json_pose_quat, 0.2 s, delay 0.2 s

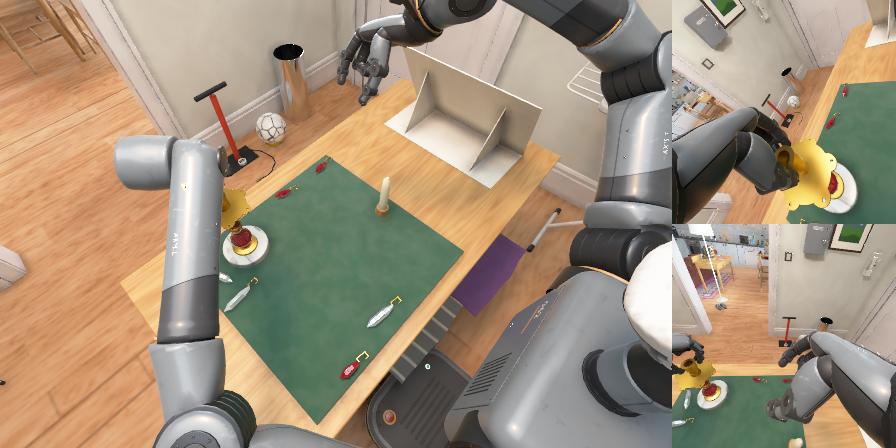R 573 -134 421, 12 47 -88, 93 -37 -7, 33, tips 17 13 123, 27 80 125, 6 44 75, -13 40 67. L 713 135 257, 0 0 -100, -82 58 0, 32, tips 17 -21 124, 26 -70 125, 6 -70 124, -13 -40 67. Camera 240 243 762, 39 -37 -84, -72 -70 -3
{"right": {"position": [0.573, -0.134, 0.421], "rotation": [0.168, -0.807, -0.536, -0.184], "gripper": 0.033, "thumb": [0.017, 0.013, 0.123], "index": [0.027, 0.080, 0.125], "middle": [0.006, 0.044, 0.075], "ring": [-0.013, 0.040, 0.067]}, "left": {"position": [0.713, 0.135, 0.257], "rotation": [0.001, 0.460, -0.888, 0.001], "gripper": 0.032, "thumb": [0.017, -0.021, 0.124], "index": [0.026, -0.070, 0.125], "middle": [0.006, -0.070, 0.124], "ring": [-0.013, -0.040, 0.067]}}

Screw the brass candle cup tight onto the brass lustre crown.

{"right": {"position": [0.573, -0.135, 0.421], "thumb": [0.017, 0.012, 0.123], "index": [0.026, 0.080, 0.125], "middle": [0.006, 0.044, 0.074], "ring": [-0.013, 0.040, 0.066]}, "left": {"position": [0.713, 0.134, 0.257], "gripper": 0.025, "thumb": [0.017, -0.020, 0.124], "index": [0.025, -0.061, 0.125], "middle": [0.006, -0.061, 0.124]}}
